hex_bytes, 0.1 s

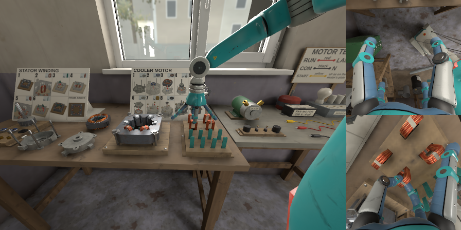R 92 242 442, -1 100 1, -3 1 -100, 9, tips 0 -11 124, 93 0 112, 0 11 124, -93 0 112. L -382 -128 88, 0 100 0, 75 0 66, 126, tips 0 73 123, 73 0 123, 0 -73 123, -73 0 123. Head -41 26. Camera 291, 0 44 90, 100 0 0

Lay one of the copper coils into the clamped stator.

7FA7F87F6800800800FFF80085A79E7D08008188007A5775830800818800800800800800800000800800800800800800800800800800800800800800
